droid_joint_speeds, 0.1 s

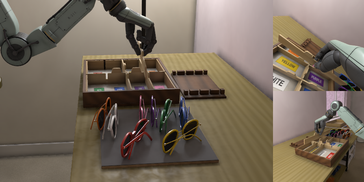R joints 4 16 116 1 -89 0, 654 -13 137, 9 0 -100, 99 -6 9, 1, tips 20 46 148, 31 66 150, 8 65 150, -14 51 68. Torso joints 601. Base. Camera 426 -1301 467, 15 93 -35, 99 -16 0

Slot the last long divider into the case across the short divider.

[0.03, -0.50, 0.74, 0.10, -0.23, 0.05, 1.00, 0.000, 0.000, 0.000, 0.000, 0.000, 0.000, 0.000, 0.000, 0.000, 0.000, 0.000, 0.000, 0.000, 0.000, 0.000, 0.00]
